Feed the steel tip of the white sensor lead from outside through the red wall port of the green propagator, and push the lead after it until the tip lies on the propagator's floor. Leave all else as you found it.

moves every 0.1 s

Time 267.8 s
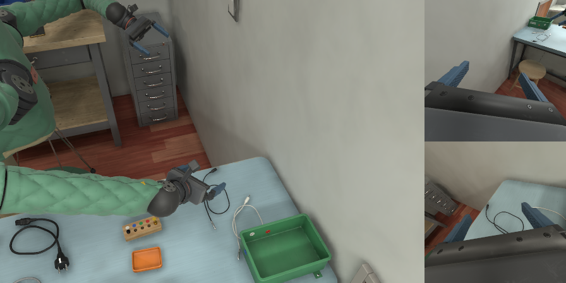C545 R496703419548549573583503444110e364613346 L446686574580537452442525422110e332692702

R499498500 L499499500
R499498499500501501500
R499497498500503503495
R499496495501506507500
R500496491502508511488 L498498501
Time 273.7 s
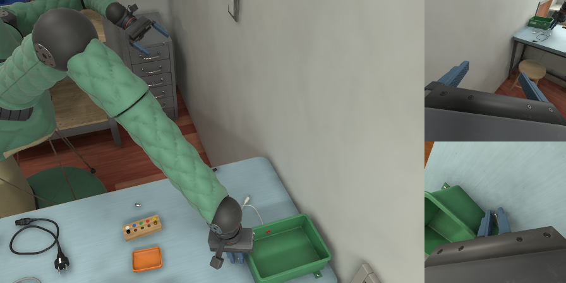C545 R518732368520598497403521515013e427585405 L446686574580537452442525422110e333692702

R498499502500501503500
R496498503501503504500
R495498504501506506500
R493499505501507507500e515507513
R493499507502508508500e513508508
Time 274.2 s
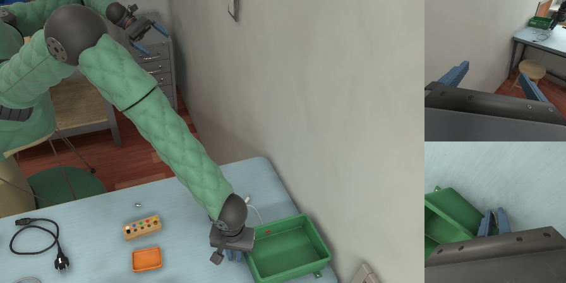C545 R515733370510599497403510524013e431586409 L446686574580537452442525422110e333692702

R492499508502508508500e510508503
R493499508502507506500e508506503
R494499509502506504500e507506502
R495498508501504503500e505505501
R496498506500503502500e504505499
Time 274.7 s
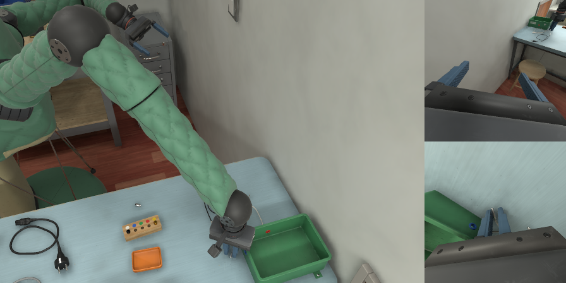C545 R513733374501600500406501535013e432586410 L445686574580537452442525422110e333692702

Re504506499
hold
hold
hold
R496497501501501500500
R492497500501503500500e500502496
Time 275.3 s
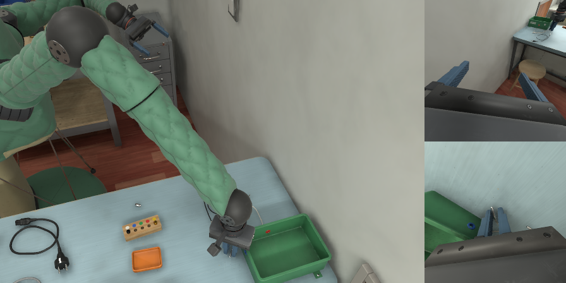C545 R512733374500600500407500536013e431586409 L446686574580537452442525422110e333692702

R489497500500503500500e498501494
R488498500500503500500e498501494
R491498501e498503494
R495498500500501500500e499504494
R499498500e501506494
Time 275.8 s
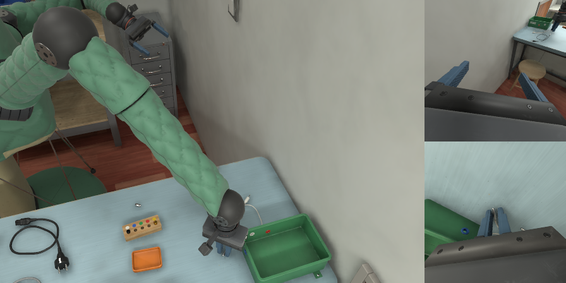C545 R508733374500600501408500540013e427585405 L445686574580537452442525422110e333692702

R502498500e503507494
R502498503e505506498
R502498506e507505503
R503497509e509504506
R503498509e509504506
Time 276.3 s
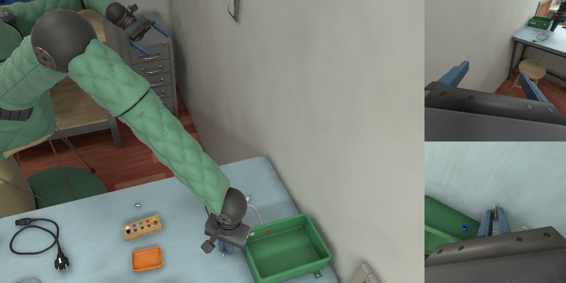C545 R510733376500600501408500540013e427585404 L446686574580537452442525422110e333692702

R502498508e507505502
R500499505e504506498
Re503506498
hold
R499497501
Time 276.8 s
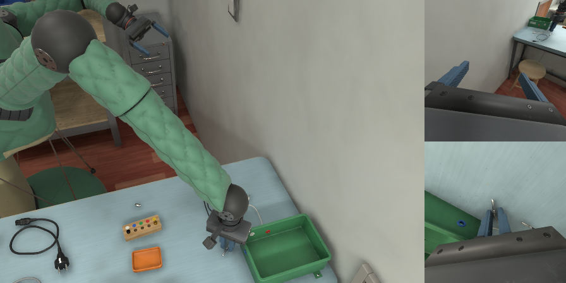C545 R511733378500600501408500540013e427586404 L445686574580537452442525422110e333692702

hold
hold
hold
R500499502499502500500e507505501
R501499504499504500500e507506501
